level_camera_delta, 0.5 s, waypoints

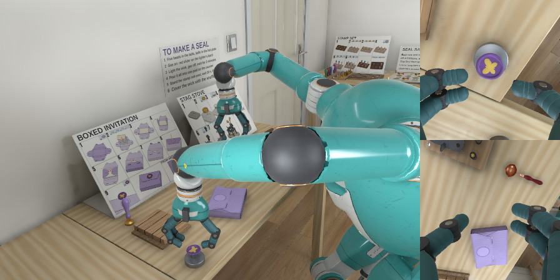R 56 437 1115, 9 100 -3, 97 -10 -23, 51, tips 0 -35 146, 12 34 146, -12 33 146. L -83 548 659, -5 100 1, 97 5 -24, 46, tips 0 32 130, 12 -31 130, -12 -31 130. Base. Camera 607, -3 37 93, 100 7 0

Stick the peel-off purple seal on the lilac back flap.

R500500500500500500501t500499500i500501500m500500500 L501525508501500502501t500500500i500500500m500500500 B500500500
